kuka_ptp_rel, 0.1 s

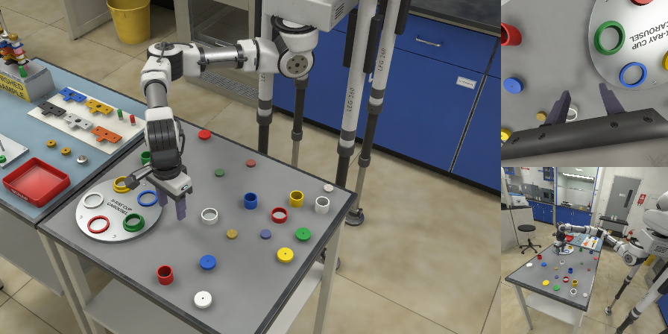R joints 48 95 -83 92 -85 96 -125, 788 -21 55, 1 0 -100, -18 -98 0, 54. Torso joints 518. Base. Camera 1393 579 972, -62 -39 -69, -53 85 0

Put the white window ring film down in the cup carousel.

PTP_REL {A1 -0.30, A2 -0.07, A3 -0.04, A4 2.97, A5 0.25, A6 -0.30, A7 3.27}
